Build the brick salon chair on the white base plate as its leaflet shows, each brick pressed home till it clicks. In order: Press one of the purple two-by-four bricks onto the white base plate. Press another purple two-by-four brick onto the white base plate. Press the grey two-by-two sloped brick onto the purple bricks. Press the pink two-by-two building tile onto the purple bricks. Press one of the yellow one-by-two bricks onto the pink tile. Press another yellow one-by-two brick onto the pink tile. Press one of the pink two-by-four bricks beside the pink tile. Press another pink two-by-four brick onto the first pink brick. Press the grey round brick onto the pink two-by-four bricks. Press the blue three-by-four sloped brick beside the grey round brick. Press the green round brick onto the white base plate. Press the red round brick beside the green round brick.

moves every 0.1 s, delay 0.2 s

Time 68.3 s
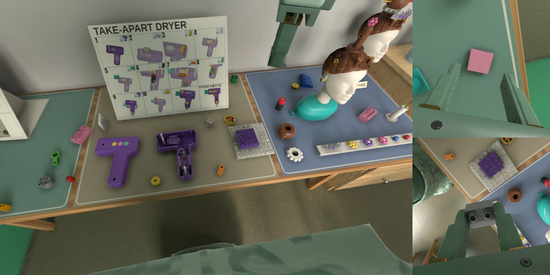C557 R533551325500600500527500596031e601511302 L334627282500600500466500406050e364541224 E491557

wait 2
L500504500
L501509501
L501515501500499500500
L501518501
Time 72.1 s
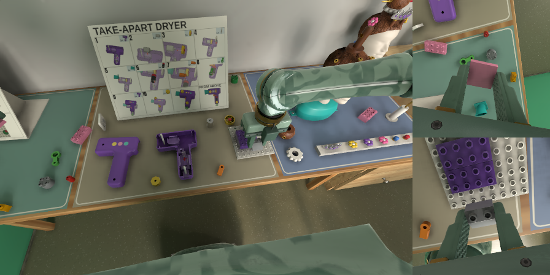C557 R539622322500600500599500516031e606543304 L403569303499600500466500406031e366529240 E491557

R500499500 L543470513
L540472511
L531479508
L520486505
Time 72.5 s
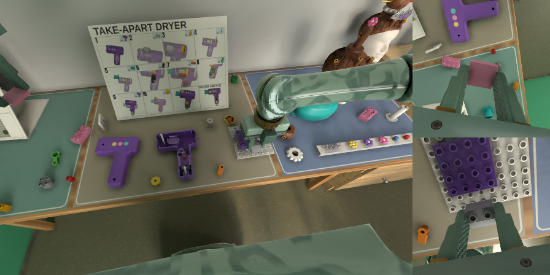C557 R539624322500600500599500515031e605545304 L422556309499600500466500406031e373519255 E491557

L509493503
hold
hold
L500500499
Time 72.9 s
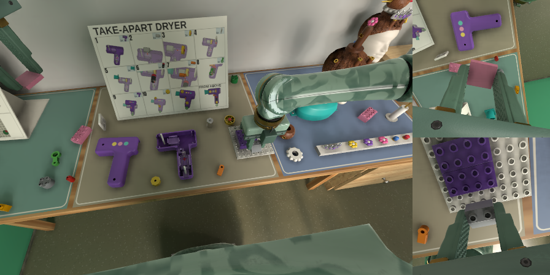C557 R539624322500600500599500516031e605545304 L430551311500600500466500406031e379513261 E491557

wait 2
R497505501
R495510501500499501500
R496512501
R499512500
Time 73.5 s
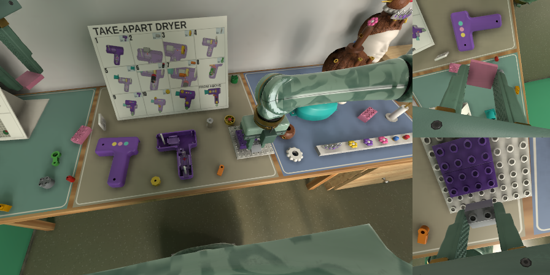C557 R539625322500600500599500516031e605546304 L430551311500600500466500406031e379513261 E491557

R500510501
R500508501
R499504501
hold
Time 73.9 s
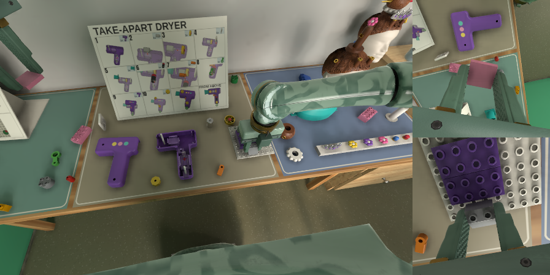C557 R538630323499600500599501517031e603549305 L429551311500600500466500406031e379513261 E491557

hold
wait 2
R500501500
R500502500
R500503500
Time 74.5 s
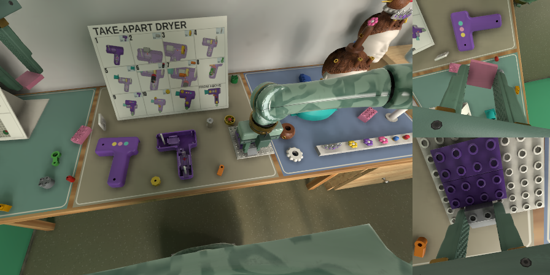C557 R537631323499600500599501516031e603550305 L429551311500600500466500406031e379513261 E491557

R500505500
R500507499
R500507499
R500510499
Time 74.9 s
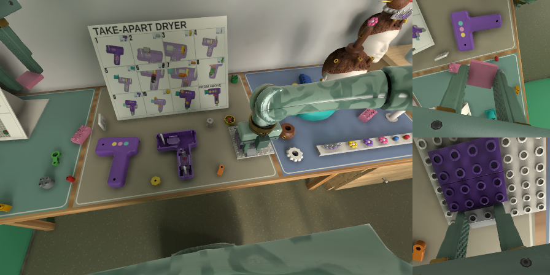C557 R537633323499600500599501516031e603551305 L429551311500600500466500406031e379513261 E491557

R500511499
hold
hold
R501506499
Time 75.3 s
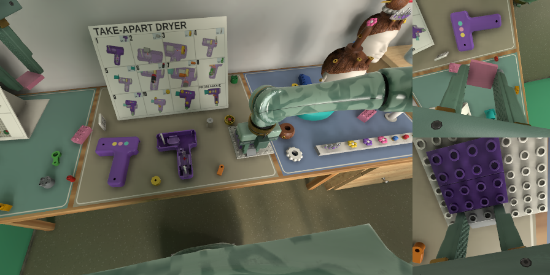C557 R537634324499600501599501516031e602551306 L429552311500600500466500406031e379513262 E491557

R501502499
R501501499
hold
R500501499
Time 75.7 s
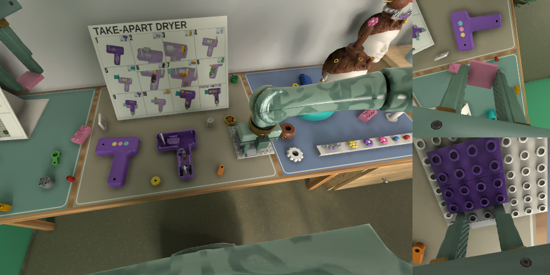C557 R538633323499600501599501516031e603551305 L430552311500600500466500406031e379513261 E491557

hold
R500501499500500500510
R500500499500500500508
R500498499
R500492500
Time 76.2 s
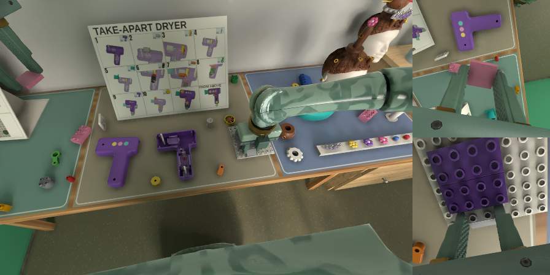C557 R537634323499600501599500516039e603551305 L429551311500600500466500406031e379513261 E491557

R500484500
R500472500
R501461500
R503453501
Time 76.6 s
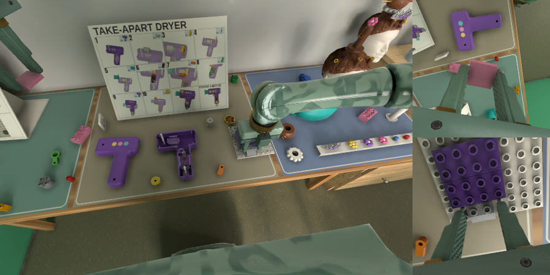C557 R537629323499600501599501516039e603549305 L429551311500600500466500406031e379513261 E491557

R504449502
R506449503
R508449504
R509448504
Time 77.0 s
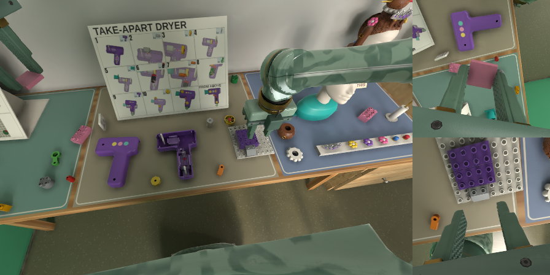C557 R539609324499600501599501516039e607539304 L429551311500600500466500406031e379513261 E491557

R509448503
R509448504
R508449504499500499500
R508449504
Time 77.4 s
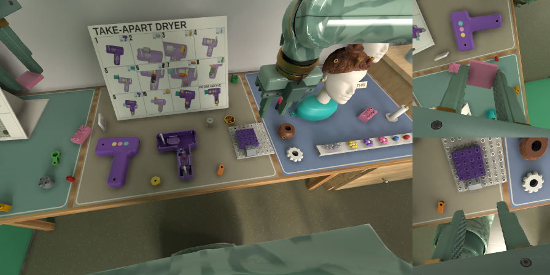C557 R543587325499600501599501516039e611527300 L429551311500600500466500406031e379513261 E491557

R509449504
R509450504
R508454504
R505465503
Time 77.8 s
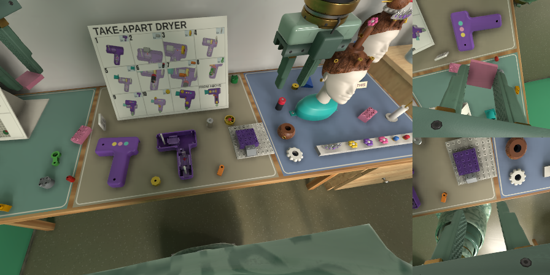C557 R546565327499600500599500517039e612516296 L429551311500600500466500406031e379513261 E491557

R503478502
R502490501
hold
hold
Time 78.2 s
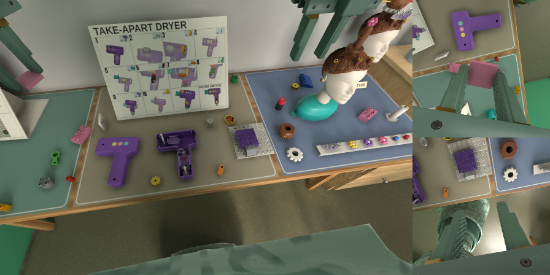C557 R548552328500600500599500517039e611508293 L429551311500600500466500406031e379513261 E491557

R500500499
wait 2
B499497500
B495490500
B489480500
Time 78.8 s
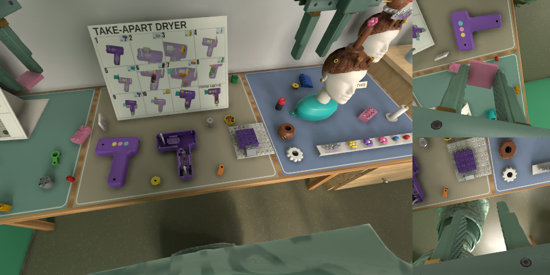C557 R548551328500600500599500517039e611508293 L430551311500600500466500406031e379513261 E491557

B484470500
B481464500
B480462500
B481463499
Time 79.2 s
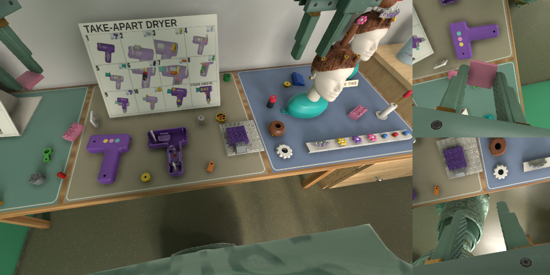C557 R548551328500600500599500516039e609508294 L430552311500600500466500406031e377513262 E491557

B484468499
B488477500
B494488500
hold
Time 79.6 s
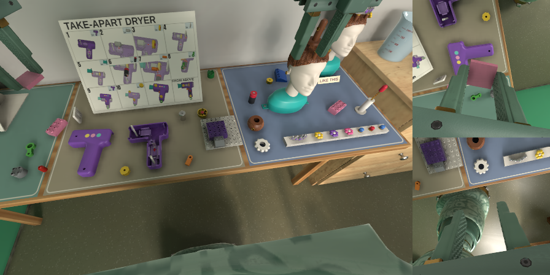C557 R548552328500600500599500516039e609508294 L429551311500600500466500406031e377513262 E491557

hold
hold
hold
hold
